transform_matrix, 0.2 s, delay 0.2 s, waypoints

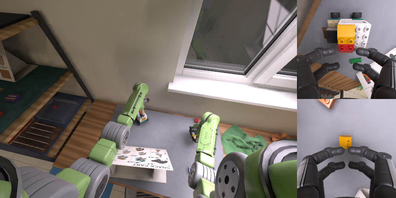R 384 -355 56, 0 6 -100, -100 -9 0, 6, tips 18 -11 131, 18 11 130, -18 11 130, -18 -11 130. L 551 62 134, -9 17 -98, -90 -44 0, 39, tips 19 26 131, 18 -29 131, -18 -22 130, -18 22 130. Base. Camera 109 -6 880, 61 -3 -79, -5 -100 0
right matrix: 0.086 -0.996 -0.002 0.384 -0.995 -0.086 0.056 -0.355 -0.056 -0.003 -0.998 0.056; gripper: 0.006; thumb: 0.018 -0.011 0.131; index: 0.018 0.011 0.130; middle: -0.018 0.011 0.130; ring: -0.018 -0.011 0.130
left matrix: 0.429 -0.899 -0.088 0.551 -0.882 -0.438 0.175 0.062 -0.196 0.003 -0.981 0.134; gripper: 0.039; thumb: 0.019 0.026 0.131; index: 0.018 -0.029 0.131; middle: -0.018 -0.022 0.130; ring: -0.018 0.022 0.130
base: 0.000 0.000 0.000

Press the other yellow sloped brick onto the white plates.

right matrix: 0.051 -0.999 -0.003 0.383 -0.997 -0.051 0.055 -0.358 -0.055 0.000 -0.998 0.054; index: 0.018 0.011 0.131
left matrix: 0.425 -0.901 -0.080 0.551 -0.884 -0.433 0.176 0.063 -0.193 -0.004 -0.981 0.151; gripper: 0.034; thumb: 0.019 0.025 0.131; index: 0.018 -0.026 0.130; middle: -0.018 -0.025 0.130; ring: -0.018 0.024 0.130
